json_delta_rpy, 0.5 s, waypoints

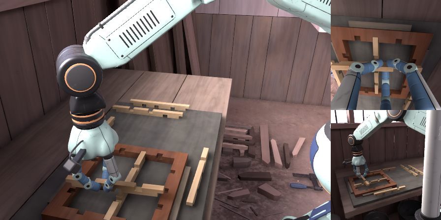R 414 455 76, -3 -6 -100, 99 -14 -2, 15, tips 0 -16 146, 11 4 146, -17 9 147. Base. Camera 31 815 505, 48 -75 -45, -84 -53 0

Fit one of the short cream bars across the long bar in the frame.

{"arm": {"position": {"x": 0.2, "y": 7.2, "z": -8.0}, "rotation": {"roll": 0.1, "pitch": -0.4, "yaw": -3.9}, "grip": 0.00, "thumb": {"thumb_x": 0.0, "thumb_y": 1.4, "thumb_z": -0.6}, "index": {"index_x": -4.0, "index_y": 0.2, "index_z": -1.3}, "middle": {"middle_x": 6.0, "middle_y": -3.0, "middle_z": -2.6}}, "base": {"forward": -0.8, "left": 0.3, "turn_left": 0.0}}
